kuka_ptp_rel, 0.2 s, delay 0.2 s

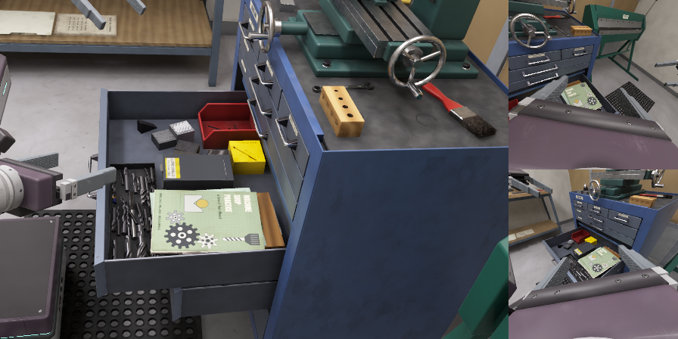R joints 70 35 85 56 101 39, 363 -404 482, 61 70 -38, 79 -58 19, 110. L joints 2 -11 128 78 43 81, 434 27 551, 62 -64 -45, -71 -70 2, 110. Torso joints 479. Camera 444 -1098 1078, 23 73 -64, 97 -19 13

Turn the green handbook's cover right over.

R: PTP_REL {A1 -1.60, A2 -1.74, A3 8.06, A4 2.81, A5 -6.10, A6 2.54}
L: PTP_REL {A1 1.58, A2 -0.26, A3 -0.31, A4 -0.93, A5 1.51, A6 0.32}
